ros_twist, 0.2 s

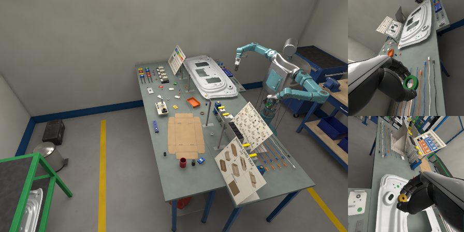R 413 -335 248, -1 0 -100, 62 78 0, 19, tips 15 29 125, 24 63 126, 7 62 125. L 410 335 244, 1 -1 -100, -62 78 -1, 37, tips 15 -20 124, 24 -71 125, 6 -71 125. Base. Camera 1663 1530 1466, -18 -70 -69, -97 24 0

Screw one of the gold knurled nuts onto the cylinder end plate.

right_twist: {linear: {x: 0.000, y: -0.002, z: -0.001}, angular: {x: 0.00, y: 0.00, z: 0.00}}
right_gripper: {position: 0.004}
right_thumb: {thumb_x: -0.004, thumb_y: -0.012, thumb_z: 0.004}
right_index: {index_x: -0.001, index_y: 0.006, index_z: 0.000}
right_middle: {middle_x: 0.000, middle_y: 0.002, middle_z: 0.005}
left_twist: {linear: {x: 0.000, y: 0.000, z: 0.000}, angular: {x: 0.00, y: 0.00, z: 0.00}}
left_gripper: {position: 0.022}
left_thumb: {thumb_x: 0.000, thumb_y: 0.000, thumb_z: 0.000}
left_index: {index_x: 0.000, index_y: 0.000, index_z: 0.000}
left_middle: {middle_x: 0.000, middle_y: 0.000, middle_z: 0.000}
cmd_vel: {linear: {x: -0.021, y: 0.084}, angular: {z: -0.05}}
